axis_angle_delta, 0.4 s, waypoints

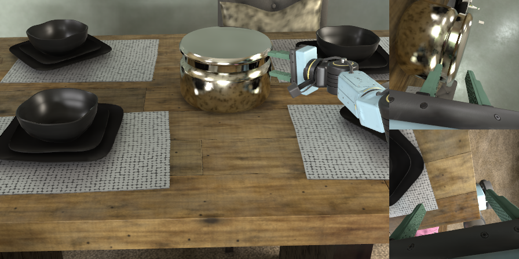R 418 57 215, 0 0 -100, 0 -100 0, 110. L 594 686 163, 76 64 -14, 9 12 99, 43. Camera -674 904 717, 86 -1 -51, -2 -100 -2

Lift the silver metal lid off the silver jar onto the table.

right position: 0.0 0.0 0.0
left position: 0.8 0.7 -0.3; rotation: 0.82 -0.37 -0.45 5.0
